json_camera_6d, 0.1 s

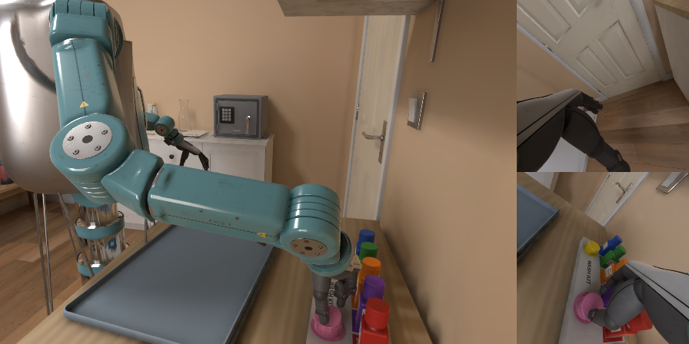R 121 221 495, -1 96 29, 69 -20 69, 21, tips 15 22 124, 15 73 125, 7 43 71. L -285 -6 1326, -2 96 28, -93 9 -37, 96, tips 15 12 123, 21 -106 124, 4 -106 125. Base. Camera 419, 2 -96 -28
{"right": {"position": [0.121, 0.221, 0.495], "rotation": [-0.723, -0.207, 0.660, 0.691, -0.198, 0.695], "gripper": 0.021, "thumb": [0.015, 0.022, 0.124], "index": [0.015, 0.073, 0.125], "middle": [0.007, 0.043, 0.071]}, "left": {"position": [-0.285, -0.006, 1.326], "rotation": [0.377, 0.271, -0.886, -0.926, 0.086, -0.367], "gripper": 0.096, "thumb": [0.015, 0.012, 0.123], "index": [0.021, -0.106, 0.124], "middle": [0.004, -0.106, 0.125]}, "base": [0.000, 0.000, 0.000]}

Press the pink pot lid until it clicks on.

{"right": {"position": [0.121, 0.211, 0.492], "rotation": [-0.723, -0.207, 0.660, 0.691, -0.199, 0.695], "gripper": 0.031, "thumb": [0.015, 0.014, 0.124], "index": [0.015, 0.075, 0.125], "middle": [0.007, 0.043, 0.075]}, "left": {"position": [-0.284, -0.007, 1.326], "rotation": [0.377, 0.271, -0.886, -0.926, 0.086, -0.367], "gripper": 0.096, "thumb": [0.015, 0.012, 0.123], "index": [0.021, -0.106, 0.124], "middle": [0.004, -0.106, 0.125]}, "base": [0.000, 0.000, 0.000]}
